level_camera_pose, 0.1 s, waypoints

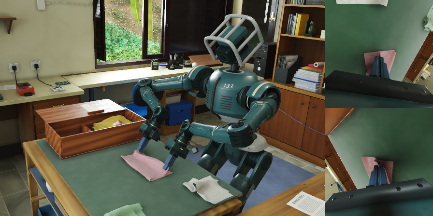R -88 718 1465, -48 80 -35, 65 60 46, 1. L 41 721 1290, -48 81 -34, -66 -59 -47, 2. Base. Camera 764, 1 32 95, 100 -3 0
R478680616452580465565560546001 L510680573452581466434441453002 B500500500

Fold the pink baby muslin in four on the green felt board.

R478679617452581465566559547001 L511680573452581466434441453000
